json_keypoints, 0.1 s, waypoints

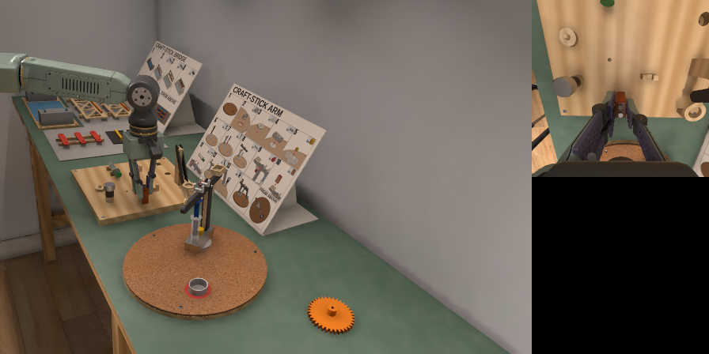R 660 91 40, 0 0 -100, 96 -27 0, 16. Base. Camera 82 -665 560, 74 51 -44, 61 -78 13
{"arm": {"points": [660.1, 91.6, 160.5, 642.6, 96.1, 40.4, 677.7, 86.2, 40.5]}, "base": [0.0, 0.0, 0.000]}

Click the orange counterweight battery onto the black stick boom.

{"arm": {"points": [660.1, 91.5, 192.1, 646.5, 94.9, 72.1, 674.1, 87.1, 72.2]}, "base": [-0.5, 0.1, 0.000]}
